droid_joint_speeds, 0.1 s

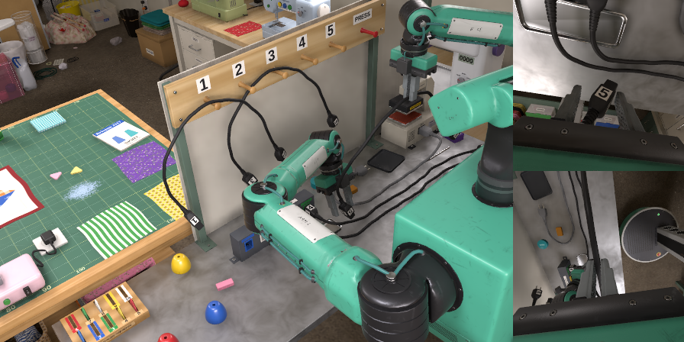R joints 132 63 -104 115 -64 104 -35, 459 -330 448, 0 0 -100, -100 5 0, 8. L joints 83 -6 -97 64 -77 88 -113, 540 -154 124, -32 1 -95, -4 -100 1, 51. Torso joints 675. Base. Camera -234 718 1127, 65 -48 -59, -65 -75 -10

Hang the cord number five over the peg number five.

[0.17, -0.11, 0.05, -0.21, 0.12, 0.16, -0.09, 1.00, 0.07, -0.01, 0.09, -0.04, 0.11, 0.11, -0.01, 0.47, 0.003, 0.000, 0.000, 0.00]
